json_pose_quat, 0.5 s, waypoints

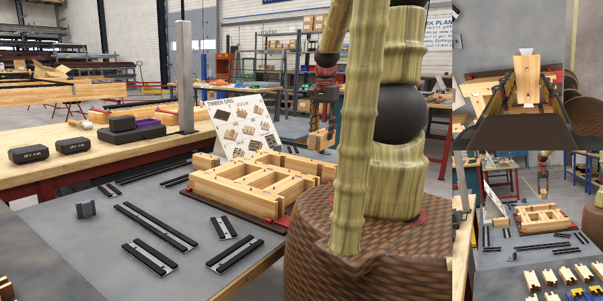R 467 -378 171, 1 -5 -100, -99 -16 0, 49. Base. Camera -278 592 436, 78 -56 -27, -58 -82 0
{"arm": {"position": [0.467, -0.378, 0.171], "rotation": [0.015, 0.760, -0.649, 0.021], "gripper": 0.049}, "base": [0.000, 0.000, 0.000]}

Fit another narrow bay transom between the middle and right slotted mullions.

{"arm": {"position": [0.405, -0.262, 0.158], "rotation": [0.026, 0.781, -0.624, 0.030], "gripper": 0.037}}
